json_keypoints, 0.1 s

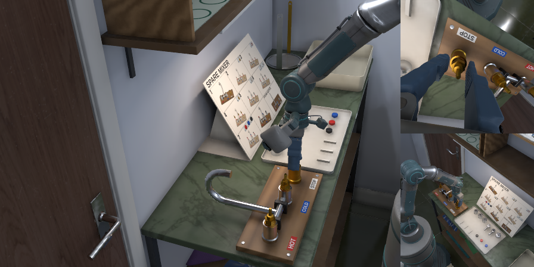R 395 218 87, -7 8 -99, -62 78 11, 38. Base. Camera -363 1015 924, 70 -45 -55, -58 -81 -8
{"arm": {"points": [403.5, 208.3, 206.5, 412.9, 196.1, 84.1, 377.3, 240.9, 90.4]}, "base": [0.0, 0.0, 0.000]}

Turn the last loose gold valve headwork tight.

{"arm": {"points": [403.5, 205.6, 206.1, 415.6, 200.2, 83.4, 362.2, 220.6, 90.7]}, "base": [-0.1, 0.0, 0.000]}
